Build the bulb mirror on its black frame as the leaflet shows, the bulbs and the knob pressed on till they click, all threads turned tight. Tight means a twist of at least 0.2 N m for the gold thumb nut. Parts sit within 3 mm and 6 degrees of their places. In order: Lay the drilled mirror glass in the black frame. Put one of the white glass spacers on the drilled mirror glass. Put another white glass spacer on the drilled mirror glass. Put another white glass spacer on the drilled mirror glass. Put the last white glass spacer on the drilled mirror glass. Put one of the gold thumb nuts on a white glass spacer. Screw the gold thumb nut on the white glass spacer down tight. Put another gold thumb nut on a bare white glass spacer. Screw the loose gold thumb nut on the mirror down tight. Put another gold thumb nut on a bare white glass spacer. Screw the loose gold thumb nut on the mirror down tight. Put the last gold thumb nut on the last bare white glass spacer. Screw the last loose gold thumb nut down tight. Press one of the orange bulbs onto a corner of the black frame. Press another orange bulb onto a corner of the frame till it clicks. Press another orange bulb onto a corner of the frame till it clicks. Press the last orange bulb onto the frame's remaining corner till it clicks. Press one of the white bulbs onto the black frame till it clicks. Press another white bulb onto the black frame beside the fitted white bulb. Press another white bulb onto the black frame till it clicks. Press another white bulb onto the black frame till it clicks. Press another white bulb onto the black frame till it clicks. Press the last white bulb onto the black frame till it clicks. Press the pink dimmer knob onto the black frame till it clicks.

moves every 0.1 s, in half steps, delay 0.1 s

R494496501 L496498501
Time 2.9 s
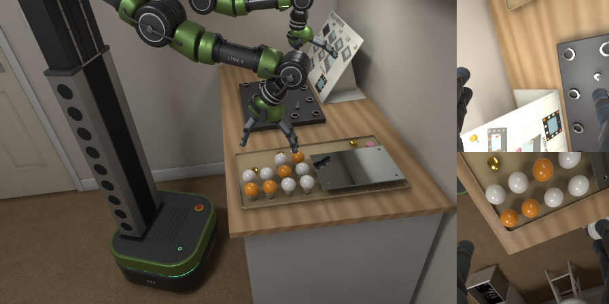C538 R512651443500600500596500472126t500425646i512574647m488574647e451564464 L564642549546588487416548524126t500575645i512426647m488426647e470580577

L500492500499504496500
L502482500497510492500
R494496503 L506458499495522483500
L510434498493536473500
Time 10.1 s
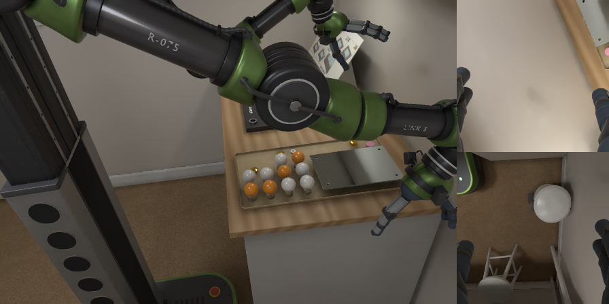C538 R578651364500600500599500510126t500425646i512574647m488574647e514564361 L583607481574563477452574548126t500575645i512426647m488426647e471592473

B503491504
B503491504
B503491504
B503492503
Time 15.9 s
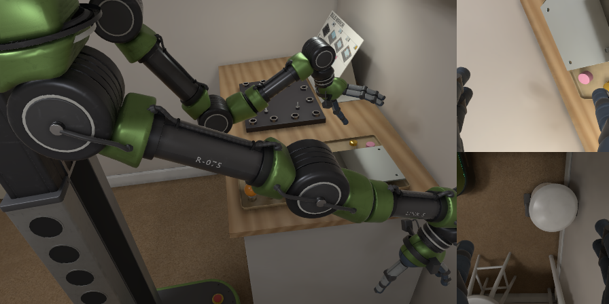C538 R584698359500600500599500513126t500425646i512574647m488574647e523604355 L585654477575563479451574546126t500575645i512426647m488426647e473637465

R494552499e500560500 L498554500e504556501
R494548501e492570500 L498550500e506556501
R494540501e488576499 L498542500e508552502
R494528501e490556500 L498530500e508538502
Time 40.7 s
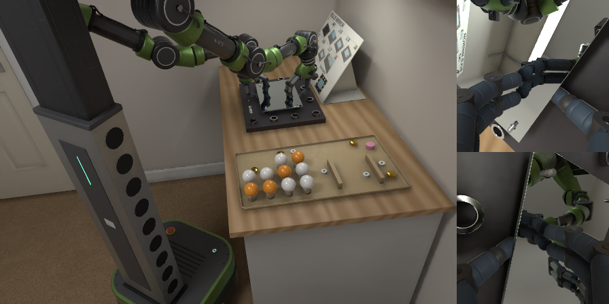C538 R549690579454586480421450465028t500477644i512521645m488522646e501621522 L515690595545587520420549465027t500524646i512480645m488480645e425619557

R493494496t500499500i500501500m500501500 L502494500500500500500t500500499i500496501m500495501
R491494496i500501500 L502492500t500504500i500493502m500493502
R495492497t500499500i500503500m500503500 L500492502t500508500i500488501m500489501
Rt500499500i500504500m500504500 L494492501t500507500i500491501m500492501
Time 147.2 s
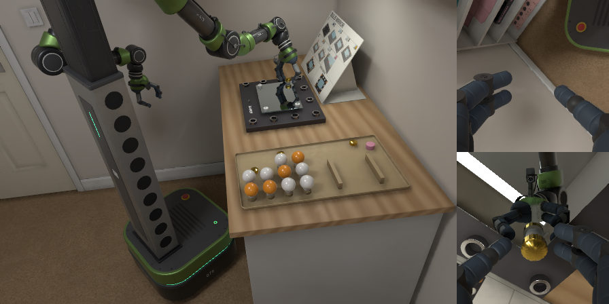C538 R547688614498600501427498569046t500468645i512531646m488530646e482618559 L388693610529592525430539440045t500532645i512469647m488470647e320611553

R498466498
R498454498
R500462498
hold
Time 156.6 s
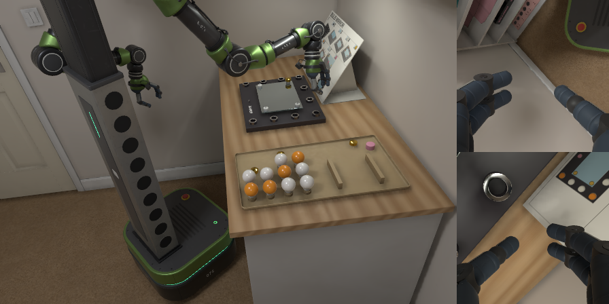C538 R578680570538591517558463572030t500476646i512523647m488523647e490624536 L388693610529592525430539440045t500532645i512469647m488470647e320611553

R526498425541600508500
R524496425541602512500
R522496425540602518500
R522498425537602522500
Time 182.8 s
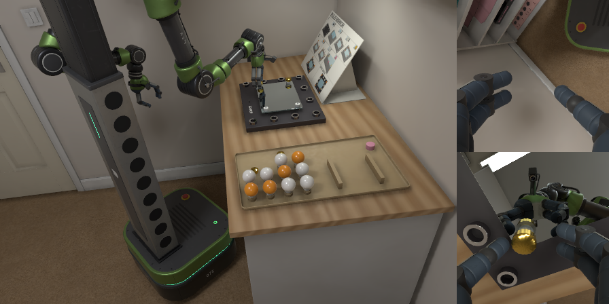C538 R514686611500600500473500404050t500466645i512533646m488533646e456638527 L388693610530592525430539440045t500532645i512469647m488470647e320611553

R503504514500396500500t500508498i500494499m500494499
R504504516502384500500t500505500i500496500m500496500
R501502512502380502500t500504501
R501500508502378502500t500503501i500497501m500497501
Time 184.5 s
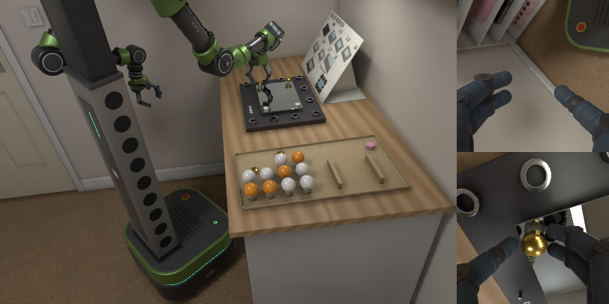C538 R515687613499600500598501480027t500477645i512521647m488522647e474628546 L388693610529592525430539440045t500532645i512469647m488470647e320611553

R500498500500552500500t500505500i500494500m500495500
R498498498500572500500t500505500m500495500
R498498498500584500500t500506498i500495498m500495498
R498498498500588500500t500517492i500487494m500486494
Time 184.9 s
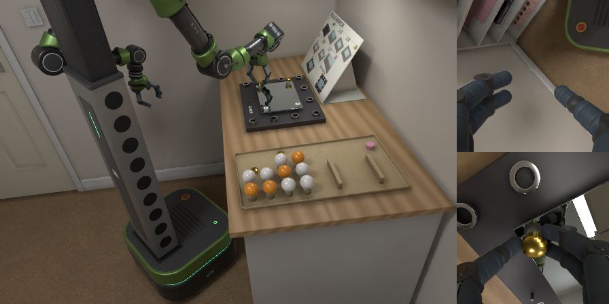C538 R515687613500600500589500454020t500481646i512517647m488518647e471631542 L388693610529592525430539440045t500532645i512469647m488470647e320611553

R498498498502590500500t500527485i500479490m500478490
R500498498502592500500t500528485i500478490m500477490
R500498498502592500500t500527485i500478490m500477489
R498496496500592500500m500476489
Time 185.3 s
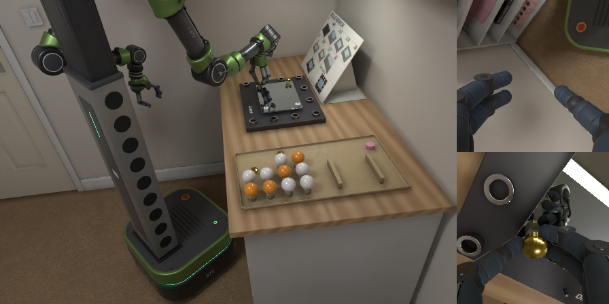C538 R515687614500600500557500418015t500483644i512514646m488517646e466634536 L388693610529592525430539440045t500532645i512469647m488470647e320611553

R498496496500592500500i500480491
R496496496502592500500
R496496498502592500500
R496496498502592500500
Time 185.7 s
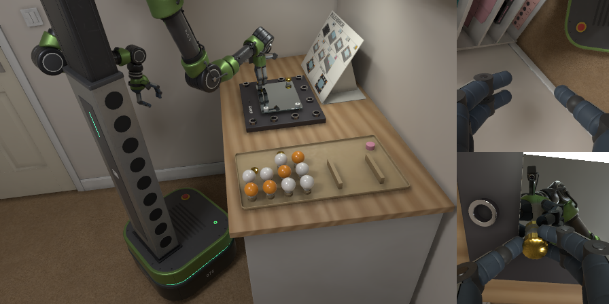C538 R516688614499600499517499401015t500483644i512513646m488517646e461636532 L388693610529592525430539440045t500532645i512469647m488470647e320611553

R496496498502586500500
R496496498502564498500
hold
hold
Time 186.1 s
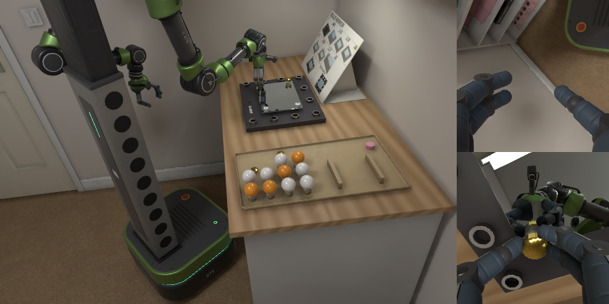C538 R516688613499600500472500404015t500483644i512513646m488517646e457637529 L388693610529592525430539440045t500532645i512469647m488470647e320611553

hold
hold
hold
R498498498
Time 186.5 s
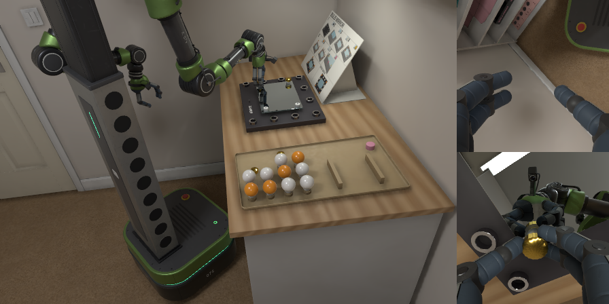C538 R516688613500600500465500406015t500484644i512513646m488517646e457637529 L388693610529592525430539440045t500532645i512469647m488470647e320611553

hold
hold
hold
R496496500500502500500t500523489i500485493m500479491
R494496501500498500500t500510496i500494498m500491497
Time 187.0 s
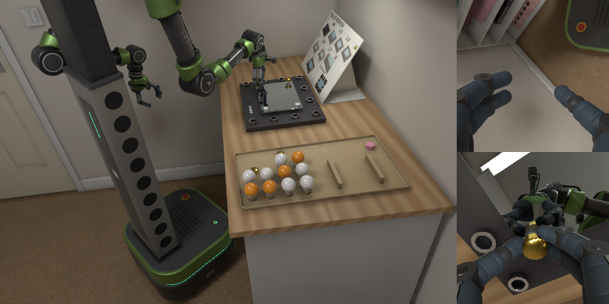C538 R516688613500600500465500406014t500484644i512512645m488517646e457637529 L388693610529592525430539440045t500532645i512469647m488470647e320611553

R492496501500464500500t500499500i500501500m500501500
R492496501500426500500t500498500i500502500m500502500
R492496501500394500500t500497500i500502500m500503500
R494498501502376500500t500497500i500503500m500504500
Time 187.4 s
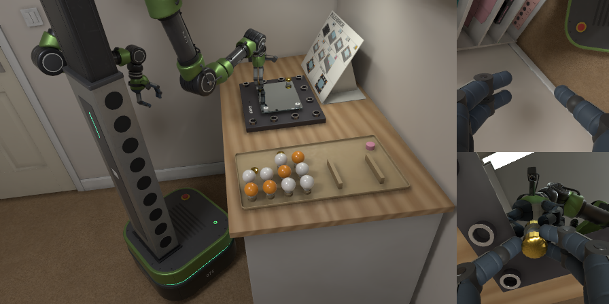C538 R515687613500600499493499400021t500480645i512516646m488519646e459637530 L388693610529592525430539440045t500532645i512469647m488470647e320611553

R496496500502370500500i500502499
R498496500504370502500
R500496502502370502500t500501500
R500496502502370502500
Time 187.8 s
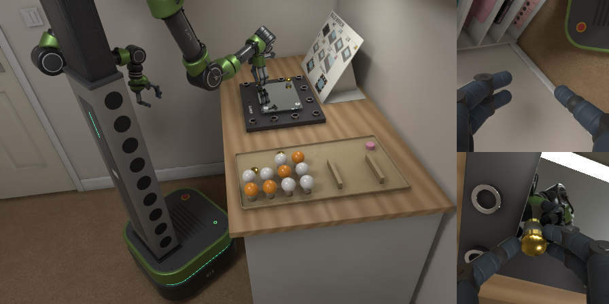C538 R515687613501600500559499419026t500478645i512519646m488522647e466634536 L388693610530592525430539440045t500532645i512469647m488470647e320611553

R498498500502370502500
R498498498500376502500t500502501i500499501m500496500
R496496498500410502500t500503501i500498501m500495500
R498496498500454502500m500495500
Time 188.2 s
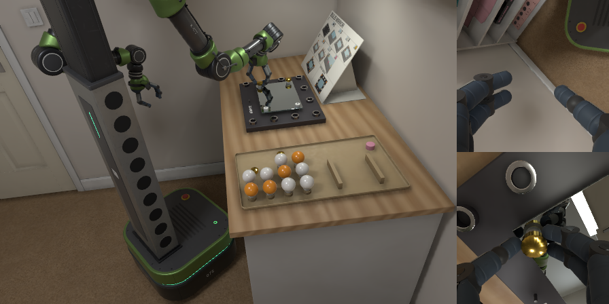C538 R515687613501600501596500472022t500480645i512518646m488520647e473629544 L388693610529592525430539440045t500532645i512469647m488470647e320611553

R498496498500508502500t500498500i500496500m500495500
R500498498498546502500t500505498i500497499m500496499
R498498498500572500500t500517493i500488495m500488495
R498500500500584500500t500528487i500480491m500480491
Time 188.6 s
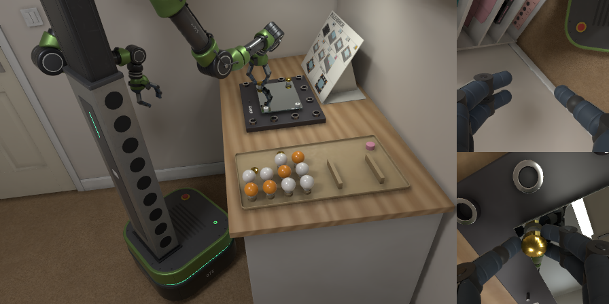C538 R515687613500600500592500460019t500481645i512516646m488517647e472630543 L388693610529592525430539440045t500532645i512469647m488470647e320611553

R498498500500592500500t500529484i500477489m500477489
R500498498500594500500t500528485i500478490m500476489
R498496498500596502500
R498496496502594500500
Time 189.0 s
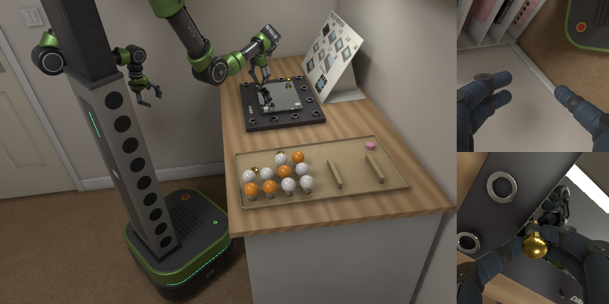C538 R515687614500600499562499422015t500484644i512515645m488517646e467633537 L388693610529592525430539440045t500532645i512469647m488470647e320611553

R498496496502594500500i500479491
R498496496502594500500
R498496496502596500500
R496496498502596500500
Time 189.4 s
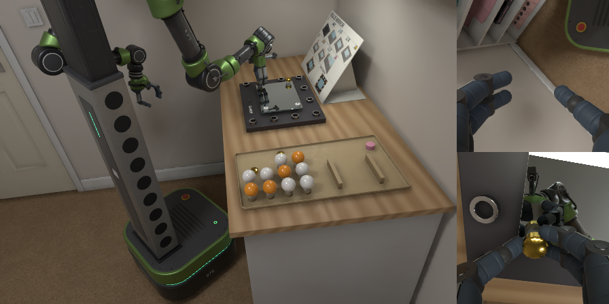C538 R515688614500600499516499401015t500484644i512515645m488517646e461636532 L388693610529592525430539440045t500532645i512469647m488470647e320611553

R496496498502594500500
R496496498502590500500
R496496498504566500500
hold
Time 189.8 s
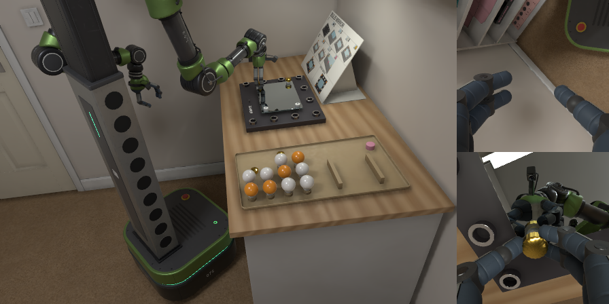C538 R516688613499600499470499405015t500484644i512515645m488517646e457637529 L388693610529592525430539440045t500532645i512469647m488470647e320611553

hold
hold
hold
hold
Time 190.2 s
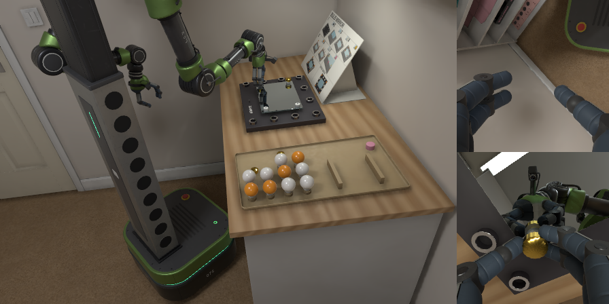C538 R516688613499600500463500407015t500484644i512515645m488517646e457637529 L388693610529592525430539440045t500532645i512469647m488470647e320611553

R498498498500500500500
hold
hold
hold
R498498498500500500500
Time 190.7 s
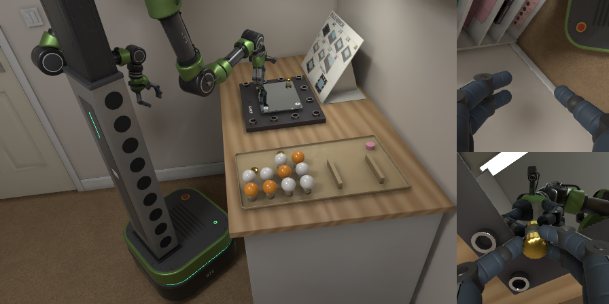C538 R516688613499600500464499407015t500484644i512514645m488517646e457637529 L388693610529592525430539440045t500532645i512469647m488470647e320611553

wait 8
R496496498502504500500t500515494i500489496m500486495
R494496501502500498500t500501500i500499500m500498500
R494496501502468498500t500499500i500501500m500501500
R494496501502426500500t500498500i500502500m500503500
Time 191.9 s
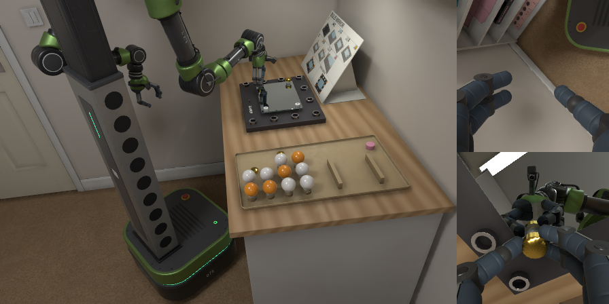C538 R516687613499600500464500407018t500482645i512516646m488518647e457637529 L388693610529592525430539440045t500532645i512469647m488470647e320611553

R496498500500394500500t500498499i500503499m500504499
R496498500502378500500m500504500
R498496500502372500500t500499499
R498496500504370502500
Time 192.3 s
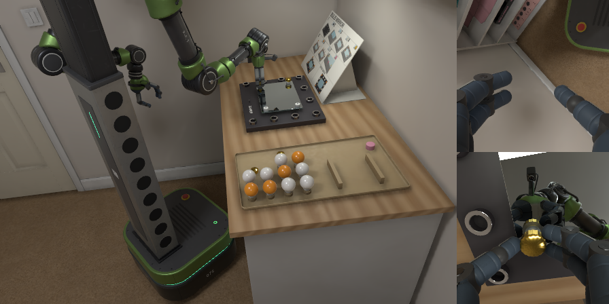C538 R515687613500600499508499400024t500479644i512518645m488521646e460636531 L388693610530592525430539440045t500532645i512469647m488470647e320611553

R500496500502370502500
R500498500502370502500
R500498500502370502500t500501500i500501500
R498496500502376502500t500500501i500499501m500496500
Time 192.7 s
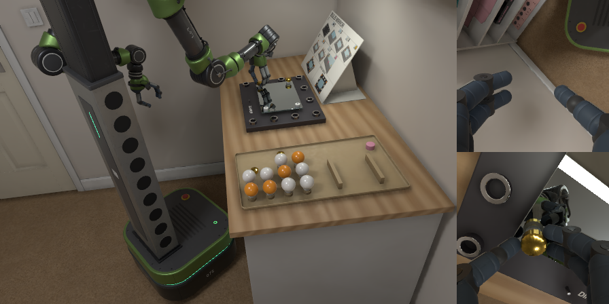C538 R515687613501600500570499429025t500478644i512519645m488522646e468633538 L388693610529592525430539440045t500532645i512469647m488470647e320611553

R498496500500412502500t500506501i500498501
R496496500500456502500t500501501m500496500
R498498500500508502500t500503501i500496501m500496500
R498498498500546500500t500497500i500496500m500496500
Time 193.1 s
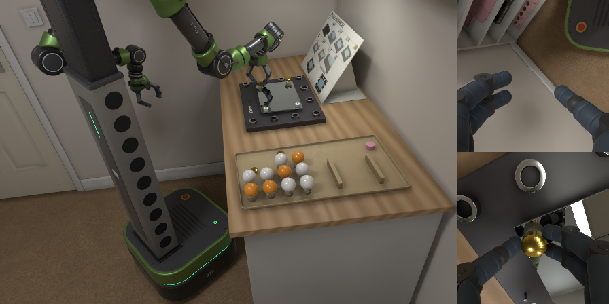C538 R515687613500600501597500475021t500480645i512518646m488519646e474629545 L388693610529592525430539440045t500532645i512469647m488470647e320611553

R500498498500572500500t500505499i500496499m500496499
R498500498500584500500t500517493i500489495m500487495
R498498500500590502500t500528487i500481491m500479491
R498498500500592500500t500529485i500479490m500476489
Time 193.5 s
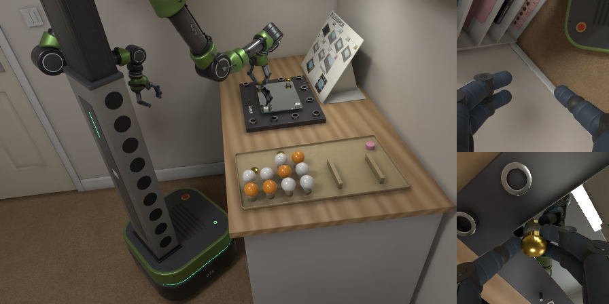C538 R515687613500600500585500447018t500481645i512516646m488518647e471631541 L388693610529592525430539440045t500532645i512469647m488470647e320611553

R500496500500594500500t500528485i500479490m500476489
R500496498502594500500i500479491m500476489
R500494498502596500500
R500494498502594500500
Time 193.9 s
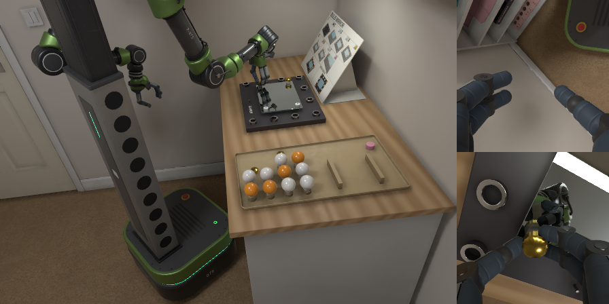C538 R515688613500600499550499413015t500484644i512514645m488516646e465634535 L388693610529592525430539440045t500532645i512469647m488470647e320611553

R500494498502594500500
R498494498502592500500
R498494498504576500500
R498498498500498500500
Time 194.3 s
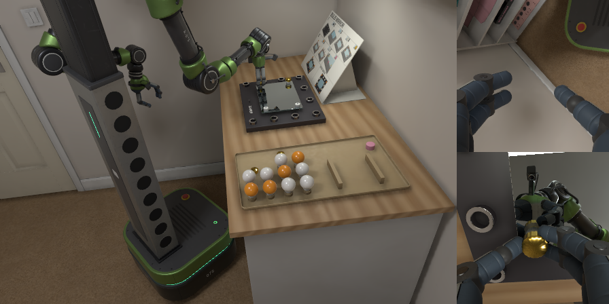C538 R515688613499600499502499400014t500484644i512514645m488516646e460636531 L388693610529592525430539440045t500532645i512469647m488470647e320611553

hold
hold
hold
hold
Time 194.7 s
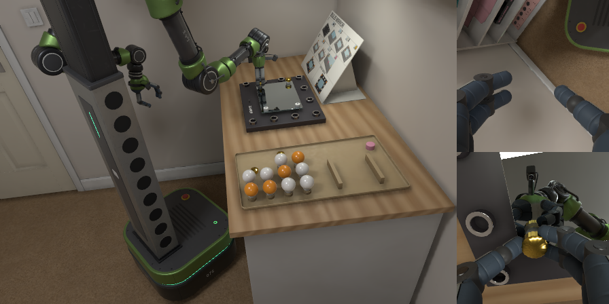C538 R515688613499600499502499400014t500484644i512514645m488516646e460636531 L388693610529592525430539440045t500532645i512469647m488470647e320611553

R498494498504498500500t500525487i500482492m500480491
R496492496504496498500t500512495i500492497m500490497
R496492496504484498500t500499500i500500501m500501500
R496492498504472498500t500502500i500499500m500498500
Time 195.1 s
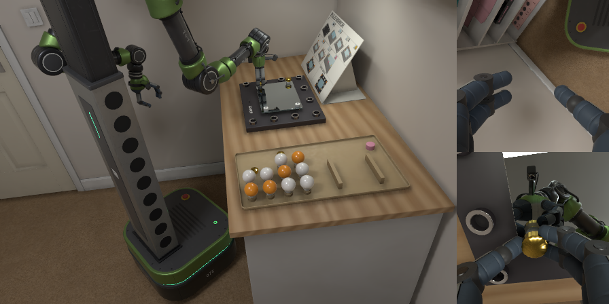C538 R515688613500600499503499400016t500483644i512514645m488516646e460636531 L388693610529592525430539440045t500532645i512469647m488470647e320611553

Rt500515494i500490496m500489496
R498494498502486500500t500527487i500480491m500480492
Rt500530484i500476489m500477490
hold
